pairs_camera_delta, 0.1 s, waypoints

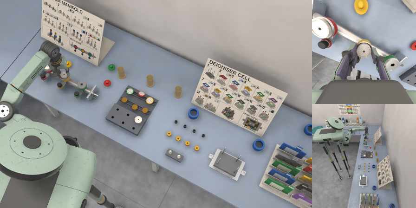R -509 -168 1896, 2 39 92, 100 -2 -1, 38. Base. Camera 1771, -2 -40 -92

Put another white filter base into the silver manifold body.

position x=+0 y=+0 z=+0 rotation rx=-0.1 ry=+0.1 rz=-0.1 grip=+13 | base forward=+0 left=+0 turn_left=+0.0
